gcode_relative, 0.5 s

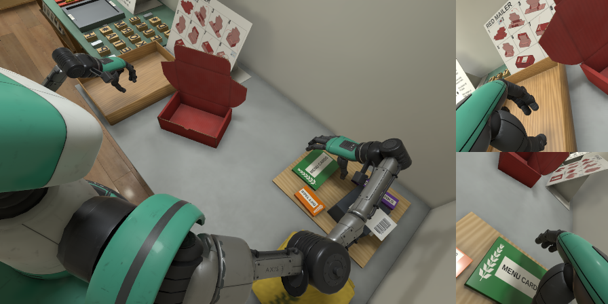R 524 -486 75, 7 2 -100, 44 90 5, 96, tips 15 -23 118, 21 115 118, 4 116 120, -13 116 116, -28 113 96. L 520 254 133, 17 -1 -98, -98 9 -17, 37, tips 15 -21 125, 23 -73 126, 7 -73 125, -10 -40 67, -21 -39 60. Base. Camera 45 -303 734, 50 16 -85, 38 -93 4

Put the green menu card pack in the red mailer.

T1 G91 G1 X1.8 Y4.8 Z-3.8 A1.0 B1.9 C0.0 S96.0
T1 M100 (thumb) 0.2 1.1 0.4
T2 G91 G1 X0.0 Y0.0 Z0.0 A0.0 B0.0 C0.0 S37.6
